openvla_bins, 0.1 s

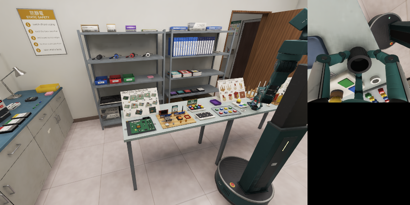R 1210 58 1532, -9 92 37, -72 20 -66, 50, tips 0 -33 151, 29 16 152, -29 17 152. Base. Camera 810, -2 -89 -46

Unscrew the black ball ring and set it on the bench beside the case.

128 128 128 127 128 128 80 128 122 130 136 132 131 120 132 131 128 128 128
